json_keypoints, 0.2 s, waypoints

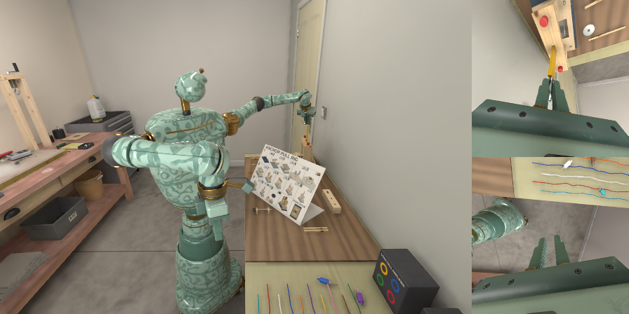R 586 -231 353, 0 0 -100, 91 -41 0, 17. L 163 828 343, -8 43 -90, -98 -18 0, 9. Base. Camera 964 -464 765, -71 57 -41, 65 76 -5
{"right": {"points": [585.8, -231.0, 473.3, 569.1, -223.2, 353.3, 602.7, -238.4, 353.3]}, "left": {"points": [171.9, 776.0, 451.1, 148.4, 825.5, 343.3, 176.8, 830.5, 343.3]}, "base": [0.0, 0.0, 0.000]}

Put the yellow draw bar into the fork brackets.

{"right": {"points": [585.7, -231.3, 473.3, 569.0, -223.4, 353.3, 602.6, -238.6, 353.3]}, "left": {"points": [171.5, 775.5, 447.6, 152.2, 825.8, 339.9, 172.2, 829.4, 339.9]}}
